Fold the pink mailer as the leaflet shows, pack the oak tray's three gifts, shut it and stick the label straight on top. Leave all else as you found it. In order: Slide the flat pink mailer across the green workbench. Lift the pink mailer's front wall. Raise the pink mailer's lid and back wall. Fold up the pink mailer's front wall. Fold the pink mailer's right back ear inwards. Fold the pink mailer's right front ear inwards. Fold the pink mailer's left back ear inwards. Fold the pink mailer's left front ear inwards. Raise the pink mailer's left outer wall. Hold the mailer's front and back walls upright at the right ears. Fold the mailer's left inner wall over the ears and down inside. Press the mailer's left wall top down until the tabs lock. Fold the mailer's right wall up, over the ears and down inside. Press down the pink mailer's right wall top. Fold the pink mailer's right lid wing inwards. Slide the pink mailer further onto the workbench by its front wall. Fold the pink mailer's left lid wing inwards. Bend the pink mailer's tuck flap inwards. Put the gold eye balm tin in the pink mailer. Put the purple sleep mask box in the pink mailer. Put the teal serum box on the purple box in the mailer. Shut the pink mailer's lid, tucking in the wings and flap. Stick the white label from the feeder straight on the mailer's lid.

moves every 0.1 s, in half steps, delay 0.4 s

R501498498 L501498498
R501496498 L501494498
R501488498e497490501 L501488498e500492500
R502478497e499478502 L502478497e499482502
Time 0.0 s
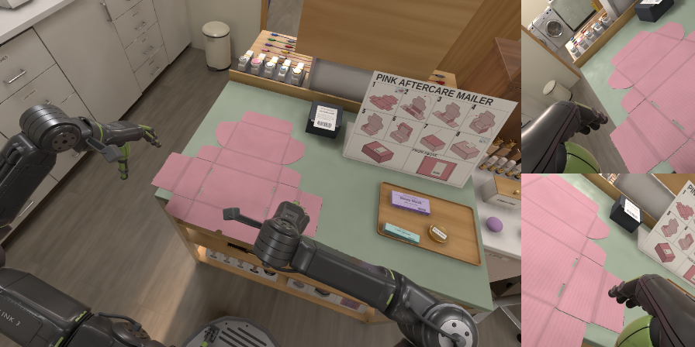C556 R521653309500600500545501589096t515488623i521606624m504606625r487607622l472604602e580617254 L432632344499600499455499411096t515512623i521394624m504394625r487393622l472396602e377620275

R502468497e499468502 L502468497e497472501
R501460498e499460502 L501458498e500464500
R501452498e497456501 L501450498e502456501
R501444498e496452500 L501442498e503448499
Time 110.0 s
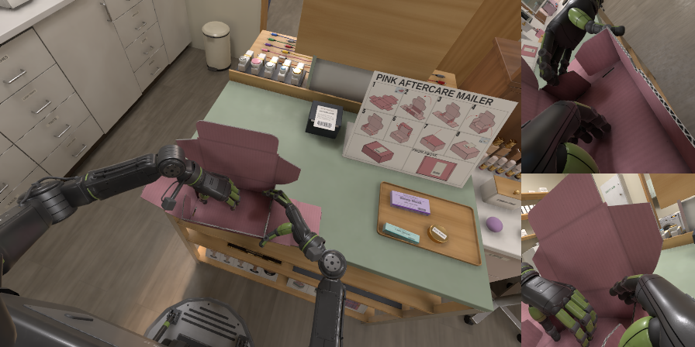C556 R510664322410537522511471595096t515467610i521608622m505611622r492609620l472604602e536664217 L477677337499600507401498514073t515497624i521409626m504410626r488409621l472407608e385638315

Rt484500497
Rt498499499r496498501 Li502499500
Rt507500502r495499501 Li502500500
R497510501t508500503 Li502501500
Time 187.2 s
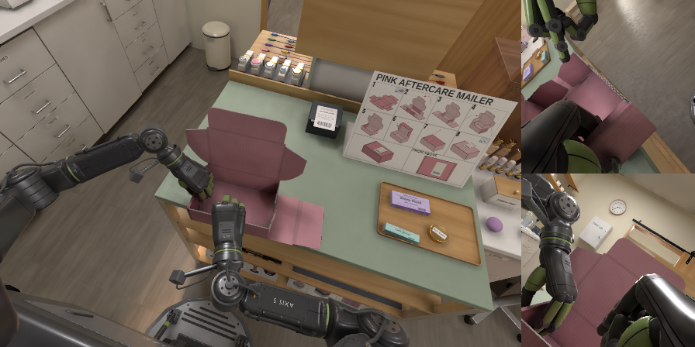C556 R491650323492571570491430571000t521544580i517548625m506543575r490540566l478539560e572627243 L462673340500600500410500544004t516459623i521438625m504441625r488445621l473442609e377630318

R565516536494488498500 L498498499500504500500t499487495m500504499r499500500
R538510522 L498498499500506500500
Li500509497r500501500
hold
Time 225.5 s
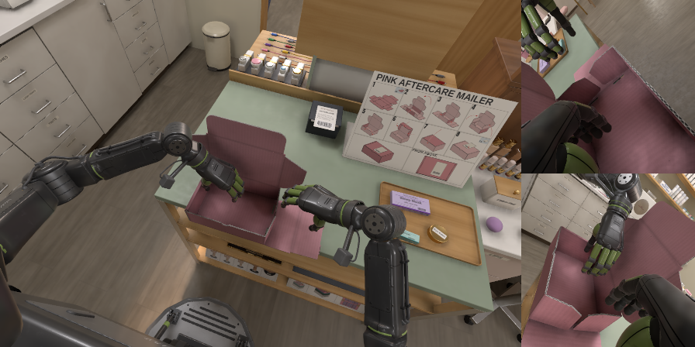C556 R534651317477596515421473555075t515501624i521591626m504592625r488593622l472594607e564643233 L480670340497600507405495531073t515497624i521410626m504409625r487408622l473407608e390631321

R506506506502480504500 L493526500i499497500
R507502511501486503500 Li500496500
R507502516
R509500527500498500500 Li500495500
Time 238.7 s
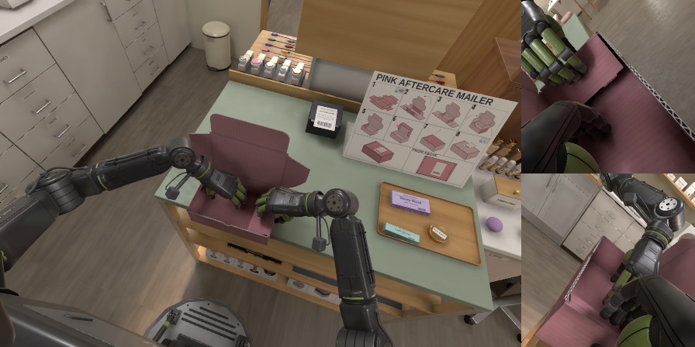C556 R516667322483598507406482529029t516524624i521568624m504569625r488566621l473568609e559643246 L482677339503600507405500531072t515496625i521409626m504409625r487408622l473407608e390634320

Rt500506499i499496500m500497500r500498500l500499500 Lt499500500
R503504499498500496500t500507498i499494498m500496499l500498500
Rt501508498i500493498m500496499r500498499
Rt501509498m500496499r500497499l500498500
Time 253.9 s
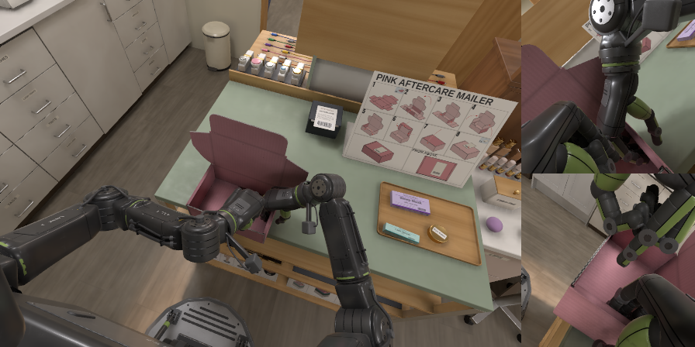C556 R518671323497600491405500530020t515529624i521565626m504564626r487565621l473567609e558640253 L500649320514597520438525425000t521456580i518452625m506457575r490459566l478461560e411638317

R509440494506508509500 L456500536500560514500
R522454488512516515500 L462500538501560513500
R534468484519524522500 L464500539501562513500
R543478477524530529500 L469500537501562513500
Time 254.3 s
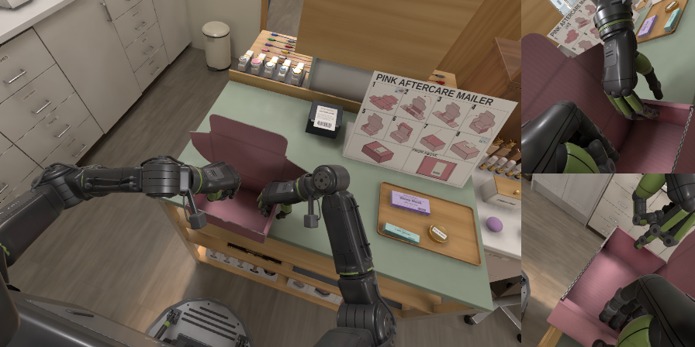C556 R518660323496600491405499530020t515529624i521565626m504564626r487565621l473567609e560637254 L486647330508599509411512456000t521456580i518452625m506457575r490459566l478461560e389629322

R547484475528532534500 L475500536501562513500
R547488475530534535500 L478500536501562513500
R543490477527532531500 L480500532501558513500
R527494487516520520500 L488500519502538508500
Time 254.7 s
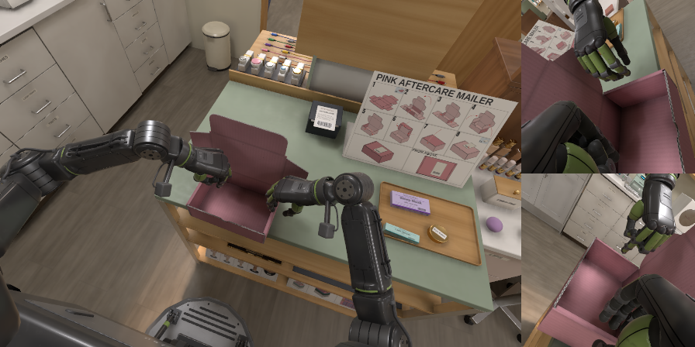C556 R524652320480598506413480544020t515529624i521565626m504564626r487565621l473567609e565639241 L478648339503600508400503499000t521456580i518452625m506457575r490459566l478461560e382621325

L494500506501514503500
hold
R496500500500500500500
hold
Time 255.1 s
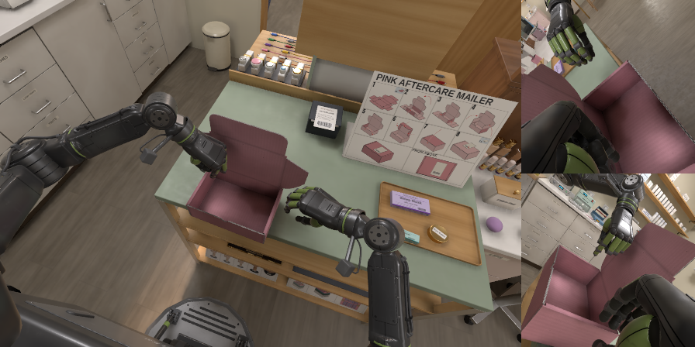C556 R532650317464589529431454555020t515529624i521565626m504564626r487565621l473567609e564644222 L474648345498600509407495537000t521456580i518452625m506457575r490459566l478461560e386616327

hold
hold
hold
L498498499t500500502i499497501
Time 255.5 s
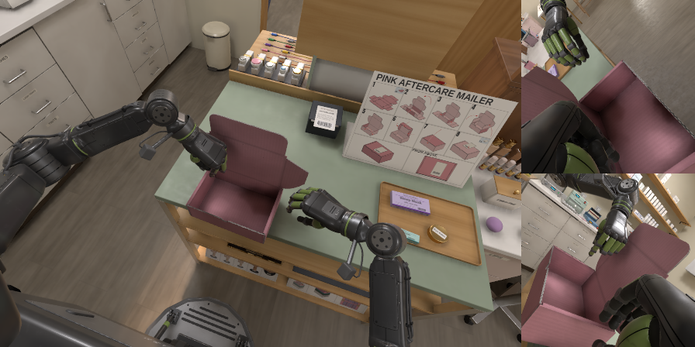C556 R532650317463588530431453555020t515529624i521565626m504564626r487565621l473567609e564644222 L474648346498600508408495538000t521456580i518452625m506457575r490459566l478461560e387616327

Lt499502518i499483504m499499511r500501505l500500501
Lt496519538i500467504m498486534r500499525l501502514
Lt495542540i502457501m498463546r498473550l499490538
Lt495551523i504463497m499443536r498446547l495457545
Li504475495m500459515r498438525l494436525
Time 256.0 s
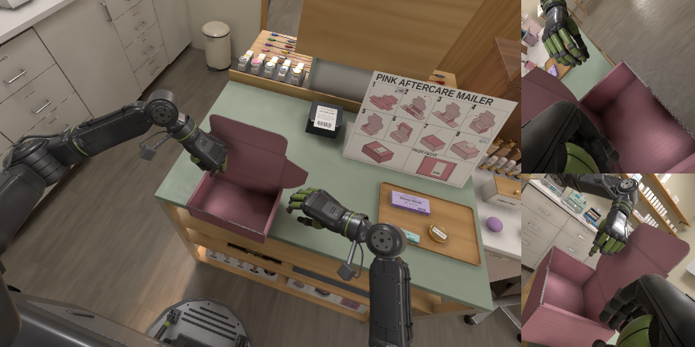C556 R532650317464588530431453555020t515529624i521565626m504564626r487565621l473567609e564644222 L474648345498600509408495538000t521455586i517446626m506457578r490460568l478461560e387616328

Lt499517498i502486496m500476501r500467506l496448502
Lt500507498i501493498m500489499r500485498l499477495
Lr500493498l500494498
Ll500497499
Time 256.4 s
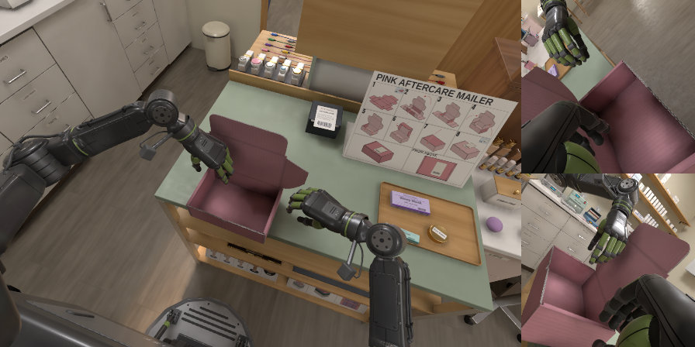C556 R532650317464588530431453555020t515529624i521565626m504564626r487565621l473567609e564644222 L474648345498600509408495538088t515506625i520401626m504405626r487411623l473422609e387616328

L502506497t500486501i500511501m500512500r500510500l500505503
L513526494t500485501m500512500r500513500l500509504
L520542491t500493501i500511500m500512500r500512500l500507504
L523550491t500496500i500503500m500505500l500501500
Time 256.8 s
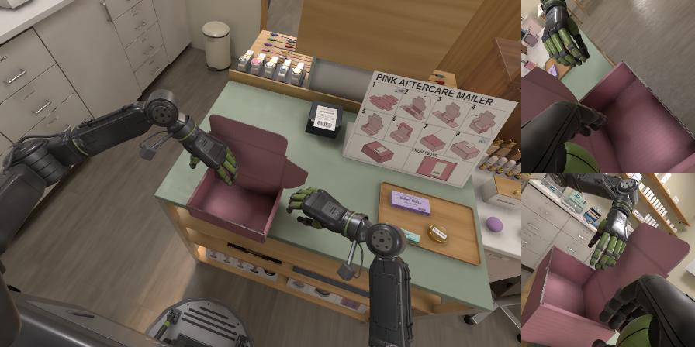C556 R532650317464588530431453555020t515529624i521565626m504564626r487565621l473567609e564644222 L474648345498600509408495538096t515512623i521395624m504394625r487394621l472398603e387616328

L520556491t500496500i500499500m500499500l501502501
L517566492t500488500i500501500m500499500
L511574493t500497500m500502500
L505576496t500503500m500502500
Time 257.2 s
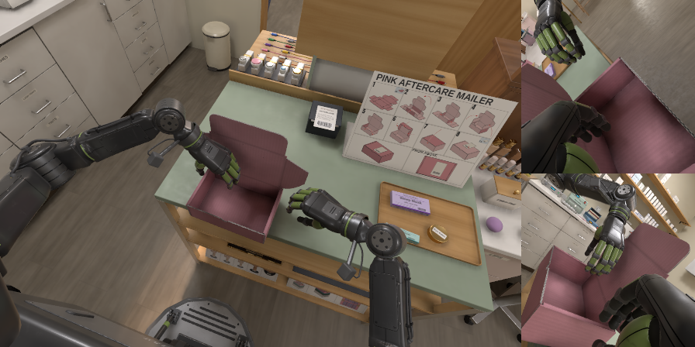C556 R532650317464588530431453555020t515529624i521565626m504564626r487565621l473567609e564644222 L478656344498600508408495538076t515500625i521408626m504408625r487409622l472406607e389620327

L501568498
L499554497500500500500
L498536499
L494524498
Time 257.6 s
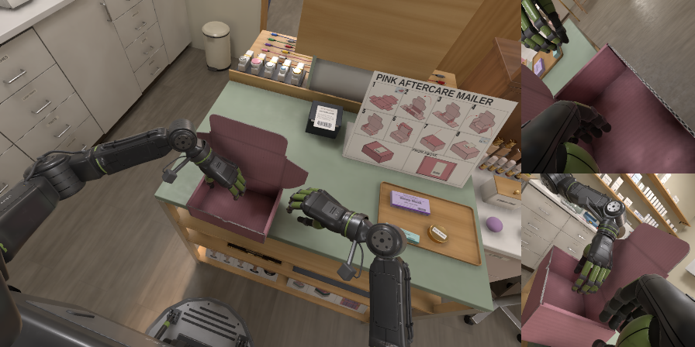C556 R532650317464588530431453555020t515529624i521565626m504564626r487565621l473567609e564644222 L481671343498600508408495538070t515494625i521409626m504409625r487409622l473407608e392627324

Li500498500
hold
Li501498500
R515496510506508506500 L496522500
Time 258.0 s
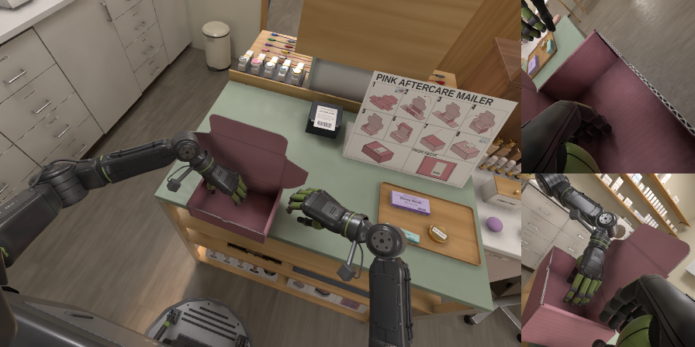C556 R532650317464588530431453555020t515529624i521565626m504564626r487565621l473567609e564644222 L482677343500600508407497538072t515497625i520411625m504409625r487409622l473407608e393630322

R546490529517522518500 L496526500i500497501
R568490550524532525500 L494528498
R569494567524530522500
R547494579516520515500 L494530498i500496500
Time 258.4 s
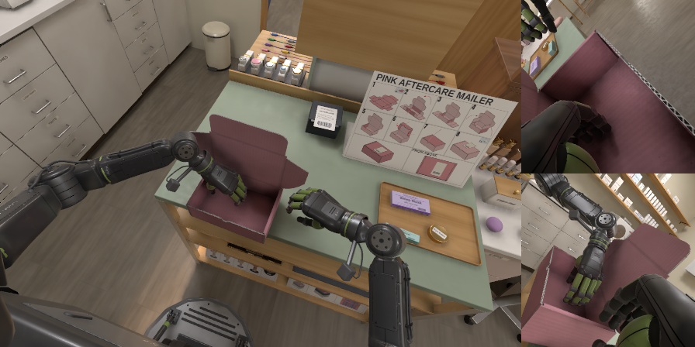C556 R533650318463587532433451556020t515529624i521565626m504564626r487565621l473567609e563645222 L482677343501600507407498538072t515497625i521411625m504409625r487409622l473407608e392631322

R514494582509508508500 L496530500
R482496574503500502500 Li501495500
R457498553500494500500
R448502526500490500500 Li500494500
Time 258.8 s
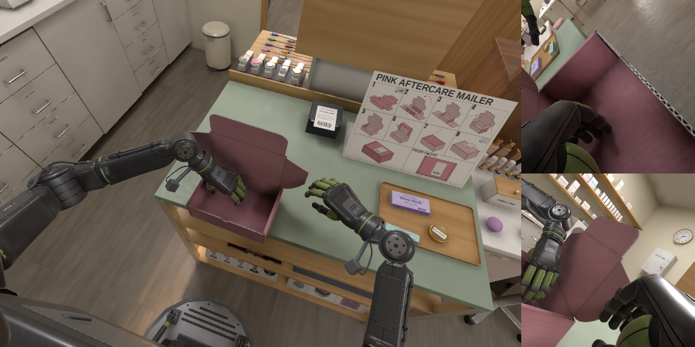C556 R545648332458574552453433558020t515529624i521565626m504564626r487565621l473567609e558650227 L482677343502600507407499538072t515497625i521411626m504409625r487409622l473407608e392631322

R456508498501488498500
R471514475501484498500
R486522455500480500500 Li499494500
R487520449500478500500i501499500
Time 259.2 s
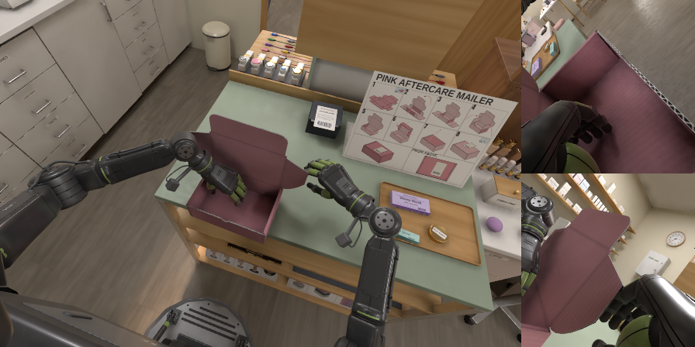C556 R538648343455573552452432555020t515529624i521565626m504564626r487565621l473567609e555650239 L482677343502600507408500538072t515497625i522411625m504409625r487409622l473407608e392631322

R474514455500476500500
R456506465 Li499493500
R441498477498506499500i501499499
R435492490498528499500
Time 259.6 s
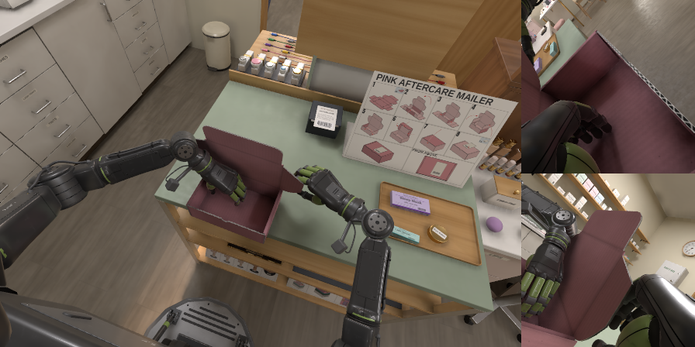C556 R533651335449573546445432548021t515529624i521566626m504564626r487565621l473567609e554651235 L482677343502600507408500538072t515497625i521410625m504409625r487409622l473407608e392631322

R435488502499546502500
R437490510501552503500i500503501m501502500 Li500492499
R437492517502550501500i500501501
R441492522504546500500m501504501 Li500491499
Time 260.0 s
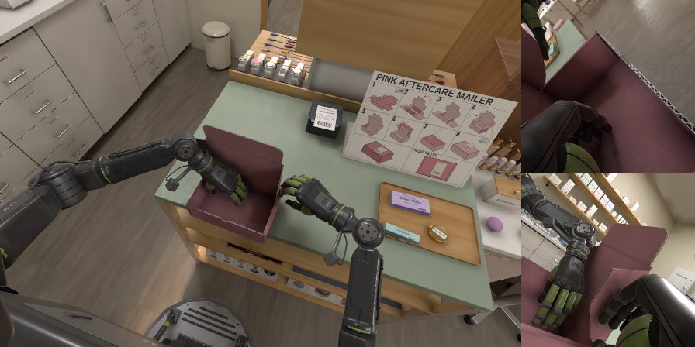C556 R523651330452574547446433551018t515529624i521562624m503563625r487565621l473567609e552654228 L482677343502600507408500538072t515497625i521411626m504409625r487409622l473407608e392631322

R459492519504534500500m500504501
R484496511502518501500m500504501
Rm500504501 Lm500501500
R503500502
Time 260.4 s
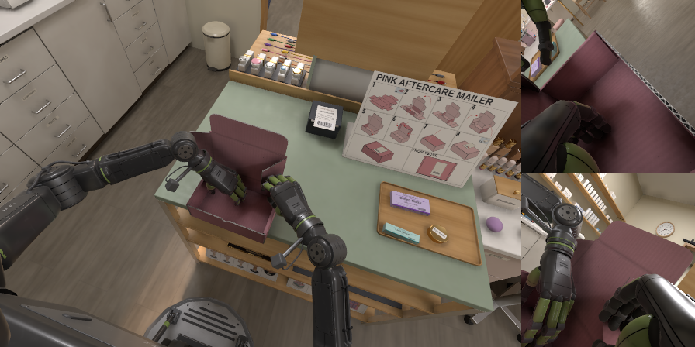C556 R510650333471574561468432566020t515529624i521565626m504563625r487565621l473567609e540662221 L482677343502600507408499538073t515497625i521410625m504409625r487409622l473407608e392631322

hold
hold
R519498488500494500500m499502501e522492488
R543498466500488500500 Li501493500
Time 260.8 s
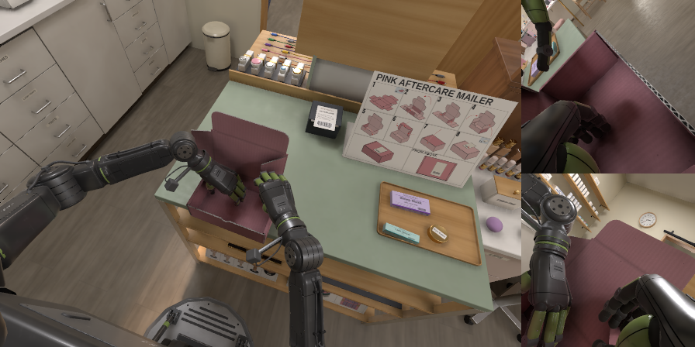C556 R508650335476573564473432568021t515529624i521565626m504566625r487565621l473567609e534664222 L481677343502600507408500538073t515497625i521409625m504409625r487409622l473407608e392631322

R561498451500486500500m499501500
R568500448499488502500 Lm500501500
R570500452499492502500m500499500
R569498454500496500500m501498500e534468446
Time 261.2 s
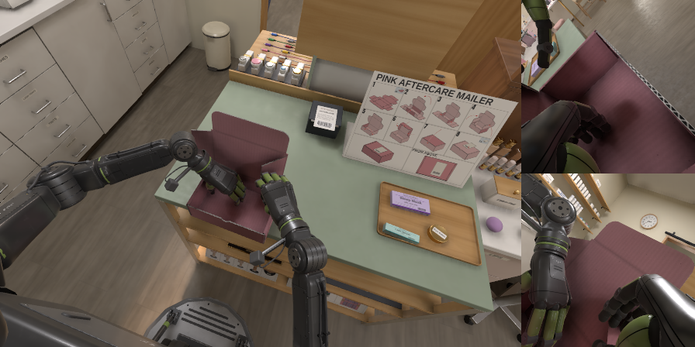C556 R512649331473573563470432567021t515529624i521565626m504567626r487565621l473567609e539662218 L481677343503600507408500538073t515497625i521409625m504409625r487409622l473407608e392631322

R552498466
R523500486
hold
hold
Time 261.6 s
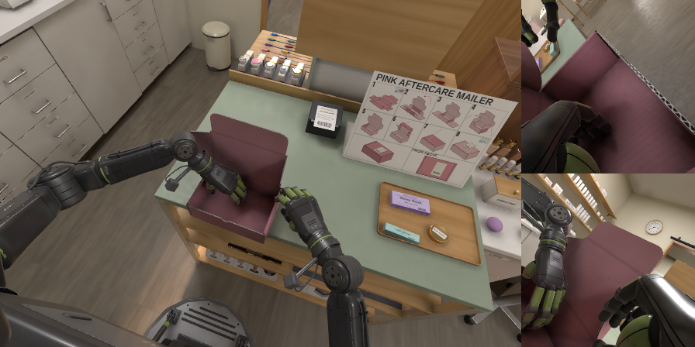C556 R526649320469573561467431565021t515529624i521565626m504566626r487565621l473567609e552653206 L482677343502600507407500538072t515497625i521410626m504410625r487409622l473407608e392631322

hold
hold
Li500493499
R505504503
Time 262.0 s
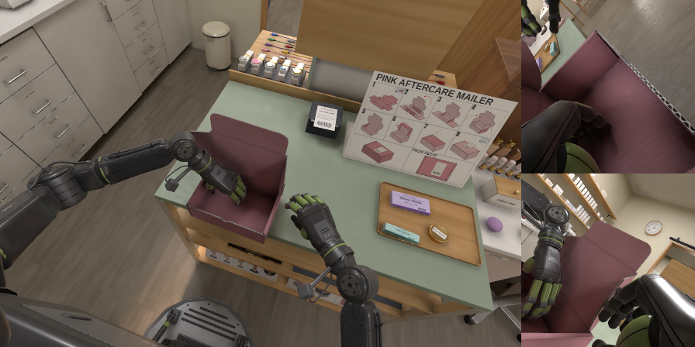C556 R529649318469573561466432565021t515529624i521565626m504565626r487565621l473567609e552653203 L482677343502600507407500538072t515497625i521409626m504410625r487409622l473407608e392631322

R507504504
Li500493500
Lm500499500
hold
Rt500498501i500501500m500501500r500502500l500501500 Lt500499500i500494500m500501500r500501500l500501500
R487502501488504497500t500489501i500510500m500510500r500511500l500510500 L498504496504498509500t500489500i500509500m500512500r500512500l500512501
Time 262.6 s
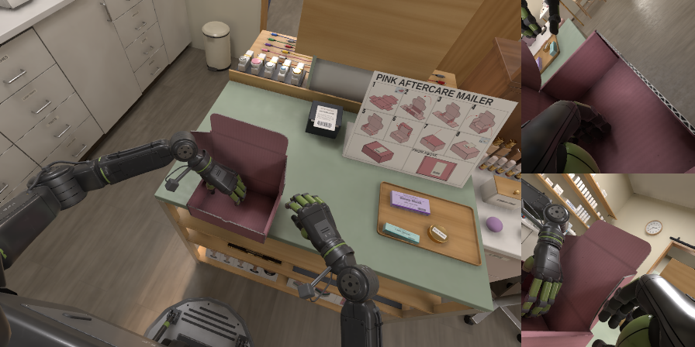C556 R529649318469573561466432565021t515529624i521565626m504565626r487565621l473567609e552653204 L482677343502600507407500538072t515497625i521409625m504410625r487409622l473407608e392631322

R467500500472512492500t500490500e519490519 L497464493501492506500i500510500l500512501e491478511
R451496500461518487500e506504544 L497424489498488499500t500489500m500512500r500512500l500513500
R443494497456524484500e489518578 L490398482492478486500t500490500i500511500m500512500r500512500l500512500
R438494497451530483500 L476402478485468474500t500491500i500512500m500512500r500512500l500512500
R437498498453532485500 L453420485484470466500t500490500i500512500m500507500r500505500l500505500
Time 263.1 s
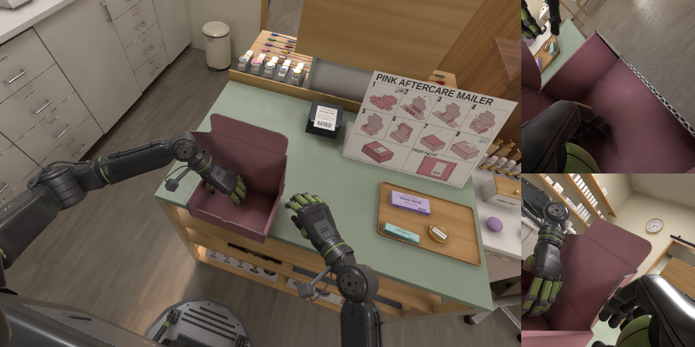C556 R528650318472577557467437570032t515523625i522571626m504571626r487572622l473573609e554651205 L481677342501600507407498537062t515491625i521413626m504416625r487416622l473416609e391630322

R437502498455534488500 L430438498487476461500t500491500i500506500m500505500r500505500l500503500
R438510494462542493500 L403460515489486458500t500496500i500505500m500503500
R438514489470548495500 L384474526490494456500m500501500
R439520488475554498500 L371482532494498454500t500494498i500506499m500503499l500501500
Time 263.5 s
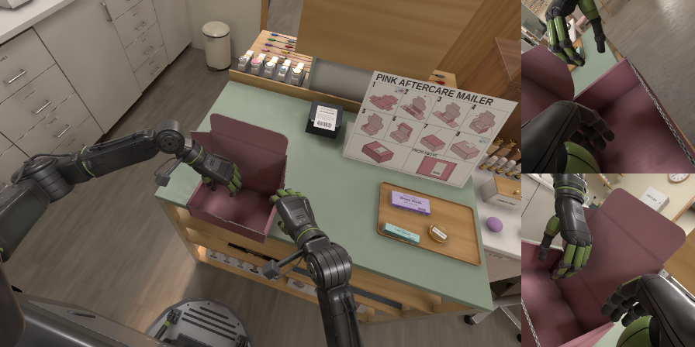C556 R517650317490594531476467591041t515519624i522575626m504575626r487576621l473577609e551655226 L479657339513599501403513519034t515479625i521428626m504431625r487431622l473431609e378627320

R445520486478552501500 L381484531496500457500t500498500i500501500m500501500
R466512490488530500500 L428490521500500474500
R490504496496510500500 L477496507
hold
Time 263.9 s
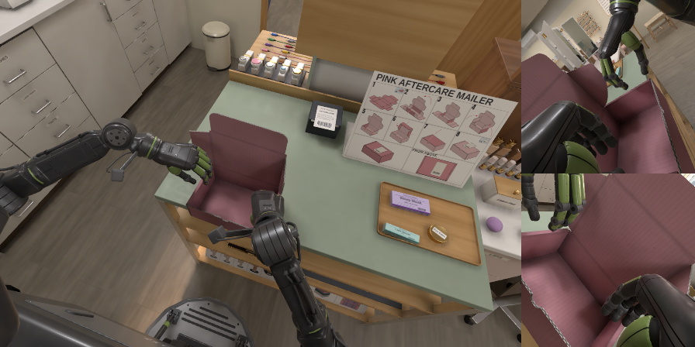C556 R504653315500600507506493600041t515519624i522575626m504575626r487576621l473577609e536658247 L459649343543590495410543509023t515473625i521435626m504434625r487434622l473432609e355629305

R507500497
hold
hold
hold
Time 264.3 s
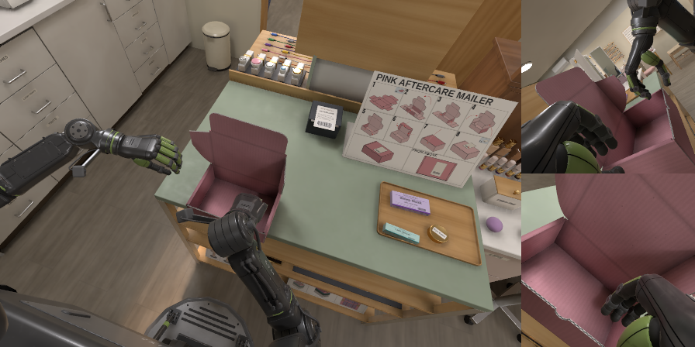C556 R497655314501600500525500597041t515519624i522575626m504575626r487576621l473577609e530659251 L447647346557582495418557508021t515471625i521435626m504435625r487435622l472433609e350630300

L499500497
hold
L502498497
hold
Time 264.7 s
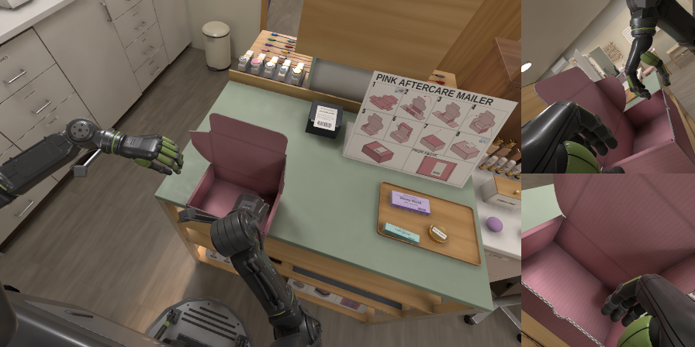C556 R498655314501600500525500597041t515519624i522575626m504575626r487576621l473577609e530659251 L447647346557582495418557508021t515471625i521435626m504435625r487435622l472433609e350630300

hold
R502526497510490499500t500505500i499494499m500494499r500495500l500494500
R502552494517480496500
R503558492514482497500t500505500i500495500m500494500r500495500l500494500
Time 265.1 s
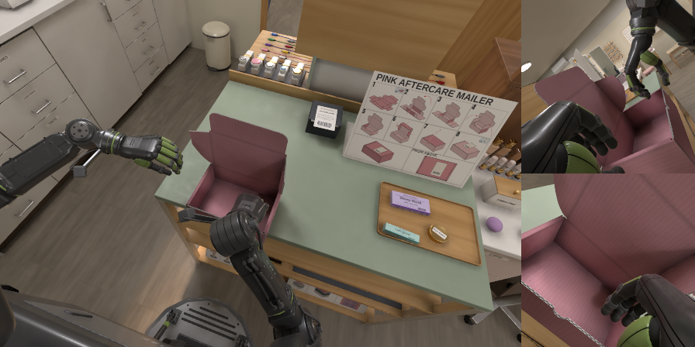C556 R498655314501600500525500597041t515519624i522575626m504575626r487576621l473577609e530659251 L447647346557582495418557508021t515471625i521435626m504435625r487435622l472433609e350630300

R502550494510490499500t500504500i500497500m500495500r500495500l500495500
R499534497t500503500i500496500m500495500r500495500l500495500
R499518497503498499500t500504500i500496500m500495500r500495500l500495500 L500498500498500499500
R501506498t500504500i500496500m500495500r500495500l500496500
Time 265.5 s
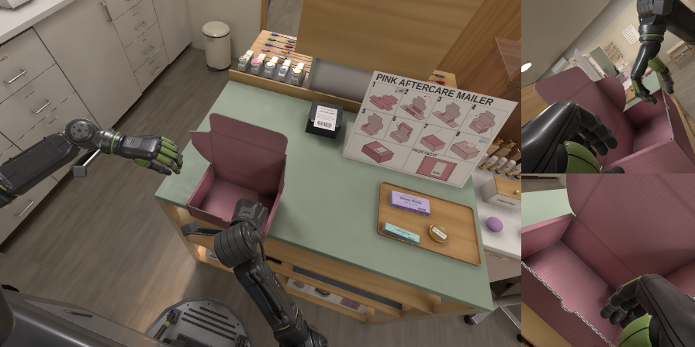C556 R498664314502600507515492599030t515523624i521569625m504569625r487571621l473571609e535661239 L447647346557582495418557508021t515471625i521435626m504435625r487435622l472433609e350630300

Rt500504500i500496500m500495500r500495500l500496500
Rt500504500i500496500m500495500r500495500l500496500 L502498497
Rt500504500i500496500m500495500r500495500l500496500
Rt500504500i500496500m500495500r500495500l500496500
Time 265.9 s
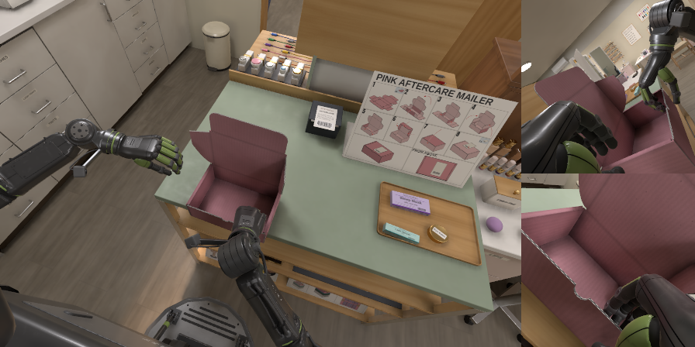C556 R498669314502599510513490599021t515528624i521565625m504563625r487564621l473565609e536662234 L447647346557582494419558508021t515471625i521435626m504435625r487435622l472433609e350630300

Rt500504500i500496500m500495500r500495500l500496500
Rt500504500i500496500m500495500r500495500l500496500
Rt500504500i500495500m500496500r500495500l500496500
Rt500505500i500495500r500496500l500496500
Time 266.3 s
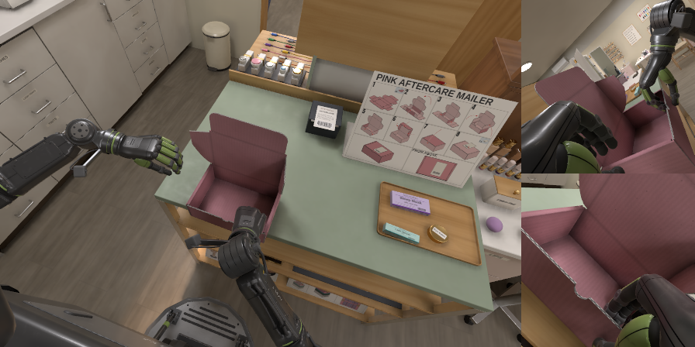C556 R498669314502599510513490599010t515533624i521559625m504556625r487558622l473560609e536662234 L447647346557582494419558508021t515471625i521435626m504435625r487435622l472433609e350630300

Rt500505500i500495500
Rt500506498i500497499m500498499r500496500l500495500
Rt502518492i499491495m500495497
Rt503528486i499486493m500492496
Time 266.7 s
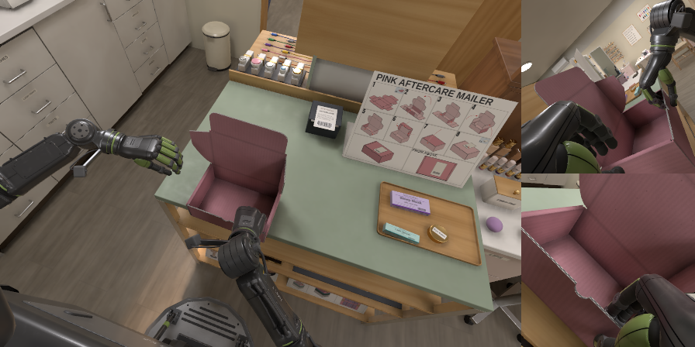C556 R498669314502599510513490599001t515537625i521554626m504551626r487552622l472555609e536662234 L447647346557582494419558508021t515471625i521435626m504435625r487435622l472433609e350630300

Rt503529485i499484492m500492495
Rt503528486i499483492m501491495r501495498l500499500
R500496496
hold
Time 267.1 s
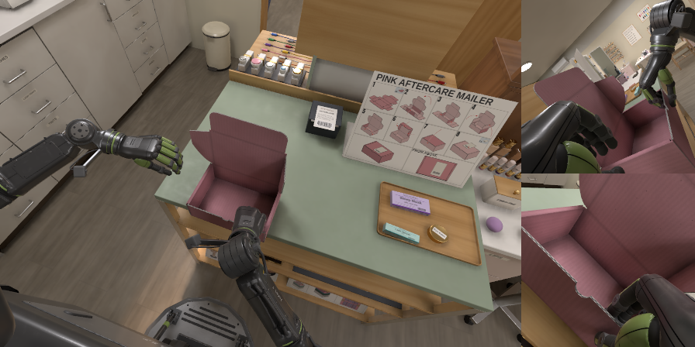C556 R498669314502599510513490599000t516540623i521554625m504551625r487549622l472550609e536662234 L447647346557582494419558508021t515471625i521435626m504435625r487435622l472433609e350630300

Rt501528486
hold
hold
B503501500
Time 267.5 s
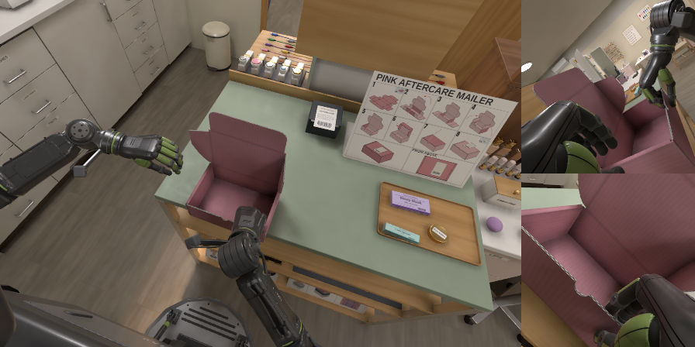C556 R498669313502599510513490599000t517540624i525553625m505550625r487547622l472549609e536662234 L447647346557582494419558508021t515471625i521435626m504435625r487435622l472433609e350630300

B512505498
B525510496
Rt500528486i495482491m500492496r501495498 B537515495
B546519494
B549520493
B546519493
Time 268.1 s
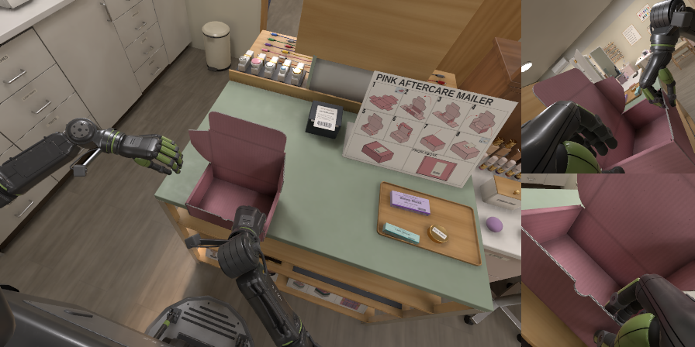C556 R498668315502599511514489598000t517540624i525553625m505550625r487547622l472549609e536662239 L447647348557582495419557508021t515471625i521435626m504435625r487435622l472433609e350630306

B539516494
L501492487502500501500 B528511496
B514506498
R502496489
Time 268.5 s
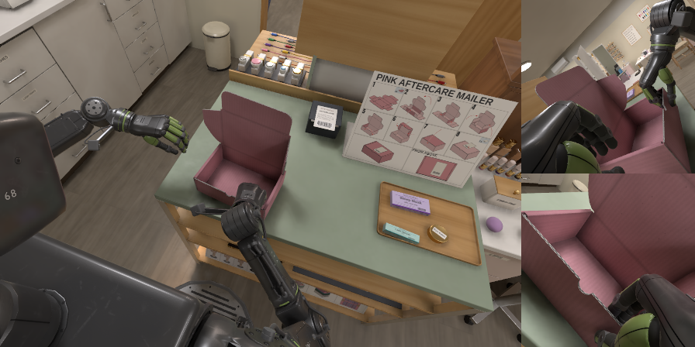C556 R498669337502599510515490598000t516540623i520554625m504550625r488545621l472549609e535662259 L448648371557582493419558509021t515471625i521435626m504435625r487435622l472433609e350630329

hold
hold
hold
hold
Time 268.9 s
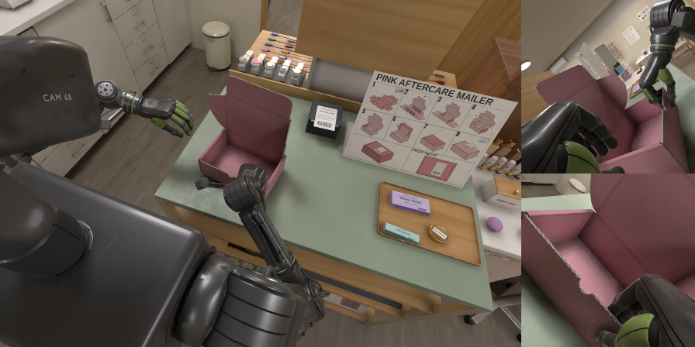C556 R498669348502600510517490598000t516540623i520554625m504550625r488545621l472549609e535662266 L449648382557582492419557510021t515471625i521435626m504435625r487435622l472433609e350630338

hold
hold
Rt500527486r501498499
hold
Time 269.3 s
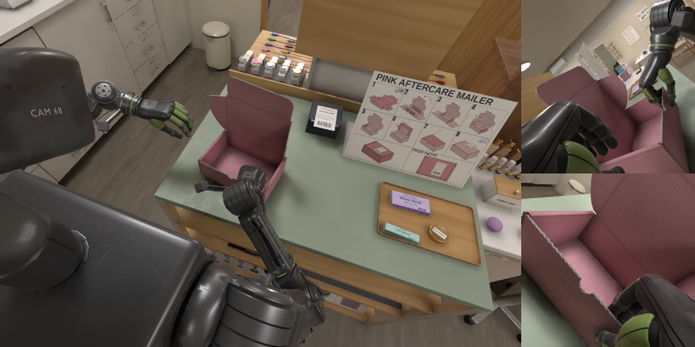C556 R498669346503599510516490598000t516540623i520554625m504550625r488545621l472549609e534662266 L448647381557582493419557510021t515471625i521435626m504435625r487435622l472433609e350630338

R501498498
R500498514
R499498535
R497498546
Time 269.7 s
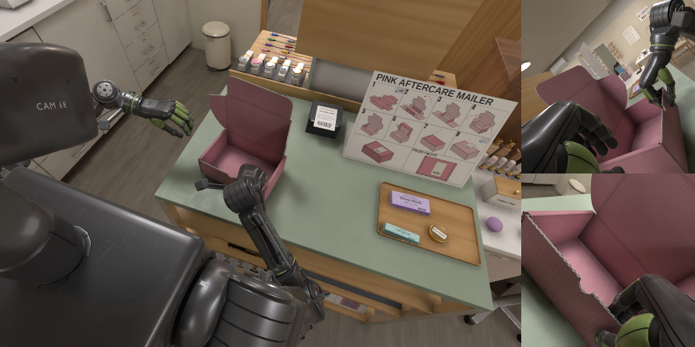C556 R498669347503599510516490598000t516540623i520554625m504550625r488545621l472549609e534662266 L449647381557582493419557510021t515471625i521435626m504435625r487435622l472433609e350630338

R497498546
R500504531t499527487
R501512513
R503512499
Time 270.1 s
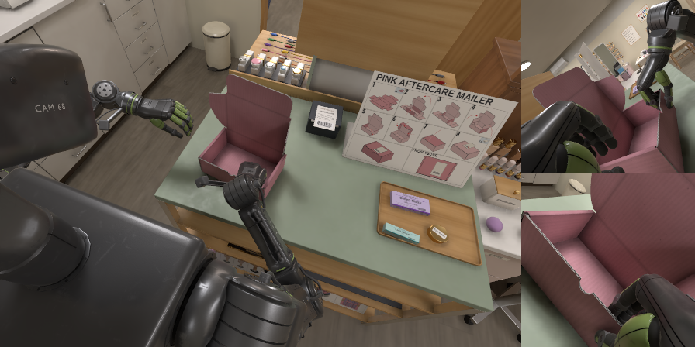C556 R498669352503599510516490598000t516540623i520554625m504550625r488545621l472549609e533662271 L449647381557582493419557510021t515471625i521435626m504435625r487435622l472433609e350630338

hold
hold
hold
hold
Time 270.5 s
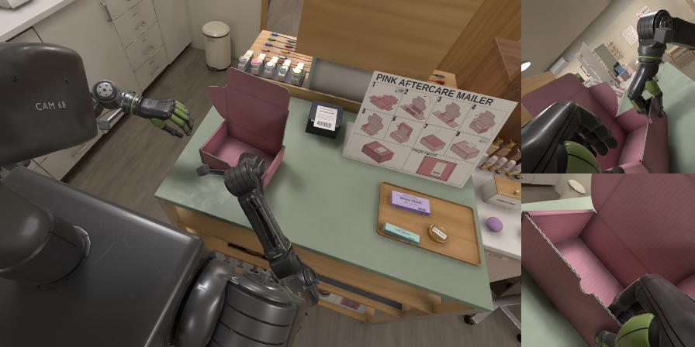C556 R497670358503599511516489598000t516540623i520554625m504550625r488545621l472549609e532661274 L448647381557582493419557510021t515471625i521435626m504435625r487435622l472433609e350630338

Le508514495
Le518534490
Le527546487
Le533548485
Le538548484
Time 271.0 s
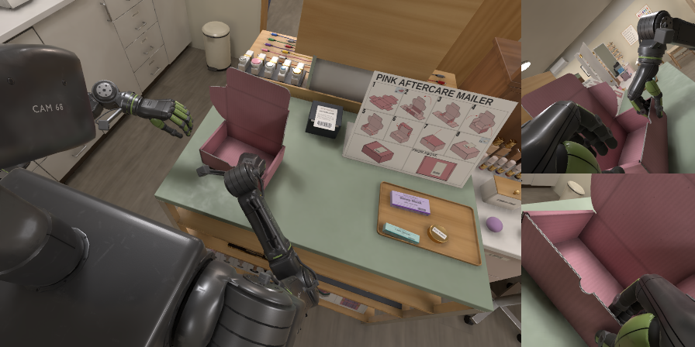C556 R497670358502599511516489598000t516540623i520554625m504550625r488545621l472549609e532661274 L448647381557582493419557510021t515471625i521435626m504435625r487435622l472433609e351631338

Le543546484
Le535536489
hold
hold
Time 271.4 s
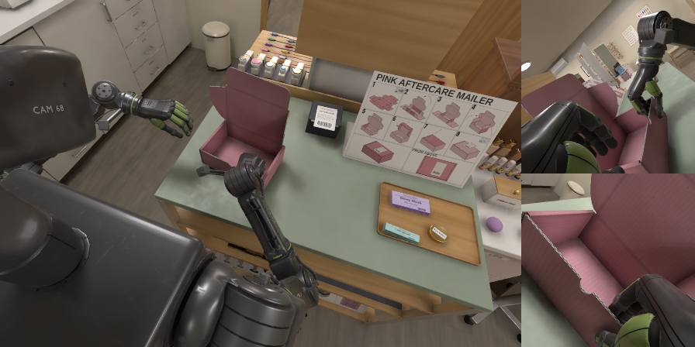C556 R497670358502599511516489598000t516540623i520554625m504550625r488545621l472549609e532661274 L448647381557582493419557511021t515471625i521435626m504435625r487435622l472433609e358641335

Rt498526487
hold
hold
L502498530500494496500
